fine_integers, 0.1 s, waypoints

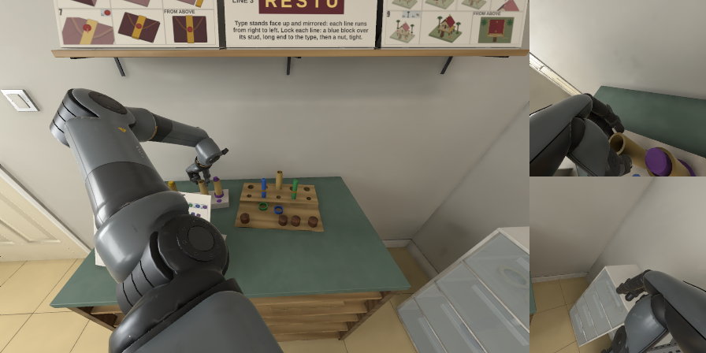R 543 -205 431, 0 0 -100, 100 0 0, 96, tips 17 -13 122, 29 106 123, 6 107 125, -18 107 121. L 266 741 128, 0 1 -100, 40 -92 -1, 32, tips 17 -24 123, 26 -72 124, 6 -72 125, -13 -42 58. Base. Head 52 37. Camera 104 68 635, 49 63 -60, 79 -62 0
54314,-20494,43087,-22228,-22197,-1,9600,1683,-1271,12193,2906,10596,12350,560,10699,12461,-1797,10679,12108,26592,74078,12753,-30684,-6371,46,3161,1658,-2376,12318,2582,-7204,12444,560,-7169,12474,-1344,-4182,5774,0,0,0,9076,6475

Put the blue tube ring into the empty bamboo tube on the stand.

54331,-20491,43077,-22227,-22197,-2,9600,1682,-1267,12195,2905,10593,12351,560,10697,12462,-1797,10676,12109,27167,73360,17072,-30777,-6396,224,4596,1655,-1334,12316,2705,-7945,12444,560,-7985,12477,-1319,-4017,6640,106,6,-7,8983,6463
